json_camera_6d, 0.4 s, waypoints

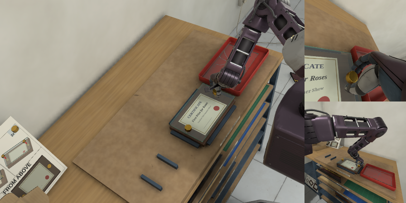R 262 -44 1307, 15 62 77, -20 -74 64, 34, tips 12 16 105, 20 62 105, 5 62 105, -9 34 55, -18 33 50. Base. Camera 1089, -15 -62 -77
{"arm": {"position": [0.262, -0.044, 1.307], "rotation": [-0.968, 0.252, -0.011, -0.200, -0.741, 0.641], "gripper": 0.034, "thumb": [0.012, 0.016, 0.105], "index": [0.020, 0.062, 0.105], "middle": [0.005, 0.062, 0.105], "ring": [-0.009, 0.034, 0.055], "little": [-0.018, 0.033, 0.050]}, "base": [0.000, 0.000, 0.000]}

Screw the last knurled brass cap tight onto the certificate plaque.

{"arm": {"position": [0.262, -0.045, 1.307], "rotation": [-0.955, 0.290, -0.058, -0.260, -0.729, 0.634], "gripper": 0.034, "thumb": [0.013, 0.015, 0.105], "index": [0.020, 0.063, 0.105], "middle": [0.005, 0.063, 0.105], "ring": [-0.009, 0.034, 0.055], "little": [-0.018, 0.033, 0.050]}, "base": [0.000, 0.000, 0.000]}
